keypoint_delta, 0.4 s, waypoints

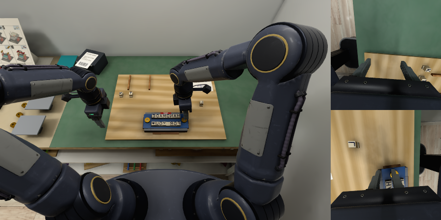R 92 621 376, 15 98 -13, 0 -13 -99, 29. L -258 598 350, 0 100 0, 0 0 100, 82. Base. Head 0 58. Camera 1497, 0 84 54, 100 0 0

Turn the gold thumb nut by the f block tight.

R507505483501500498500502507 L501500500498500500500500500 B500500500
